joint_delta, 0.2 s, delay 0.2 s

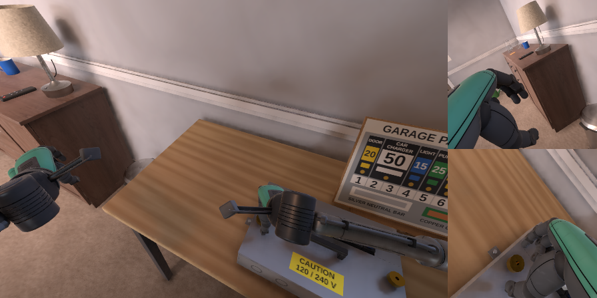R joints 39 51 -64 137 16 -92 79, 374 -122 90, 1 0 -100, 99 -14 1, 38, tips 15 10 124, 15 83 126, 6 44 74, -10 40 66, -21 39 59. L joints 3 71 -16 136 -3 -84 101, 467 359 196, 52 17 -84, -57 -66 -48, 48, tips 15 -15 124, 24 -78 125, 6 -78 125, -10 -40 66, -21 -39 60. Torso joints 287. Base. Camera 122 -5 554, 74 -5 -67, -6 -100 0

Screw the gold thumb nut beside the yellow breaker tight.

R580513519503537573384502t500499500i500501500m500500500r500500500l500500500 L500500500500500500500499t500500500i500501500m500500500r500500500l500500499 B500500500
